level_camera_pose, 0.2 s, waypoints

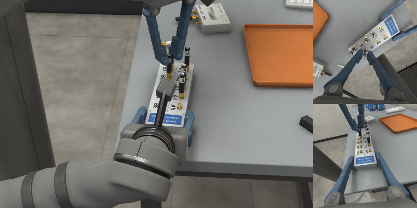R 9 580 671, 13 42 90, 99 0 -15, 69. L 19 522 795, 0 100 0, -83 0 -56, 14. Camera 604, -1 63 78, 100 1 0
R502645418513542590599500485069 L505631449500600500417500444014

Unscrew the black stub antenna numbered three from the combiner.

R502645418513542590599500486059 L505628449500600500417500444023
